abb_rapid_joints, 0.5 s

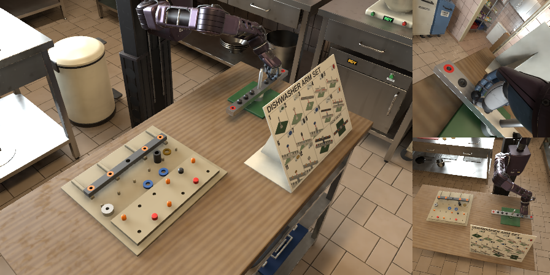R joints 106 14 -120 103 57 -65 105, 533 20 76, 4 0 -100, 100 -5 4, 10, tips 12 28 104, 21 51 105, 6 49 105, -8 36 47, -18 35 43. Torso joints 671. Base. Camera 938 -1228 913, -36 64 -68, 86 51 1
MoveAbsJ [105.7,14.0,-120.2,103.0,56.6,-65.4,105.5], vmax, fine, tool0;
g_MoveTo 9.9;
Set_thumb [12.3,27.8,103.8];
Set_index [20.6,51.3,104.8];
Set_middle [5.6,49.3,105.1];
Set_ring [-8.4,36.1,46.8];
Set_little [-18.2,35.0,42.7];
Set_torso [670.9];
Set_base [0.0,0.0,0.0];

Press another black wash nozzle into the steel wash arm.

MoveAbsJ [105.7,14.0,-120.2,103.1,56.6,-65.4,105.6], vmax, fine, tool0;
g_MoveTo 28.9;
Set_thumb [13.0,18.3,104.0];
Set_index [20.8,61.2,104.9];
Set_middle [5.8,61.4,105.1];
Set_ring [-8.4,35.1,50.8];
Set_little [-18.2,34.0,45.7];
Set_base [0.0,-0.1,0.0];
